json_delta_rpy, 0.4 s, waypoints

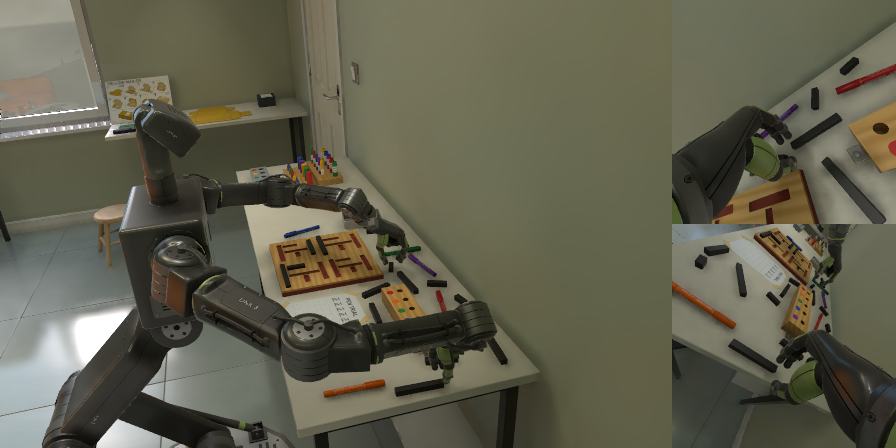R 535 -357 66, 0 3 -100, 5 100 3, 27, tips 15 26 124, 24 68 126, 7 67 126, -10 40 66, -22 39 60. L 595 130 69, 1 0 -100, -100 -7 -1, 27, tips 15 -26 124, 24 -68 126, 6 -67 126, -10 -40 66, -21 -39 59. Base. Camera 158 -1186 832, 19 89 -42, 97 -24 -7

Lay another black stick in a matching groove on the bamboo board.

{"right": {"position": {"x": -39.9, "y": 25.1, "z": -28.2}, "rotation": {"roll": -0.1, "pitch": -0.1, "yaw": 0.0}, "thumb": {"thumb_x": 0.1, "thumb_y": -0.2, "thumb_z": 0.0}, "index": {"index_x": 0.0, "index_y": 0.1, "index_z": 0.0}, "middle": {"middle_x": 0.0, "middle_y": 0.1, "middle_z": 0.0}, "ring": {"ring_x": 0.0, "ring_y": -0.1, "ring_z": 0.0}, "little": {"little_x": 0.2, "little_y": 0.0, "little_z": 0.0}}, "left": {"position": {"x": 28.7, "y": -43.7, "z": -32.6}, "rotation": {"roll": -0.2, "pitch": -0.3, "yaw": 0.8}, "thumb": {"thumb_x": 0.2, "thumb_y": -0.5, "thumb_z": 0.0}, "index": {"index_x": 0.0, "index_y": -0.1, "index_z": 0.0}, "middle": {"middle_x": -0.1, "middle_y": 0.1, "middle_z": -0.1}, "ring": {"ring_x": 0.0, "ring_y": 0.1, "ring_z": -0.1}, "little": {"little_x": 0.3, "little_y": 0.0, "little_z": 0.1}}, "base": {"forward": 0.0, "left": 0.1, "turn_left": 0.0}}
